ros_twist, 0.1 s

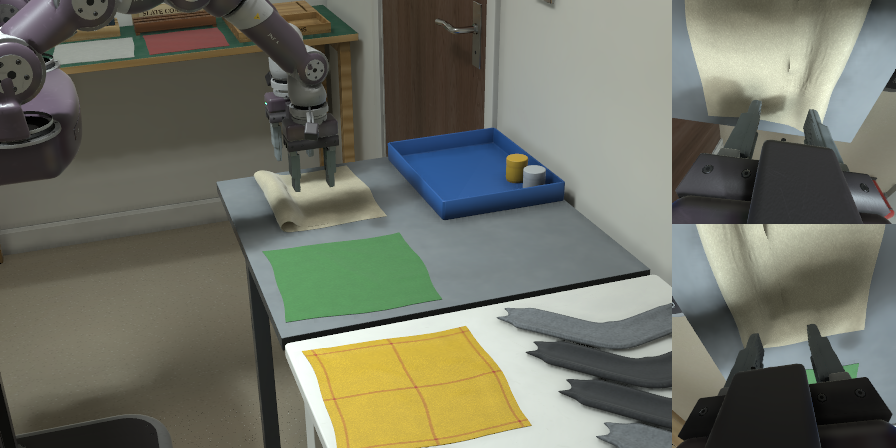R 554 -80 74, 0 1 -100, 100 0 0, 54. L 553 77 77, 0 0 -100, -100 1 0, 54. Base. Camera 204 -1672 766, 21 88 -43, 96 -26 -5

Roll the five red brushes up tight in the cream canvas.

right_twist: {linear: {x: -0.005, y: 0.001, z: 0.016}, angular: {x: 0.00, y: 0.00, z: 0.00}}
right_gripper: {position: 0.054}
left_twist: {linear: {x: -0.004, y: 0.001, z: 0.018}, angular: {x: 0.00, y: 0.00, z: 0.00}}
left_gripper: {position: 0.054}
cmd_vel: {linear: {x: 0.000, y: 0.000}, angular: {z: 0.00}}
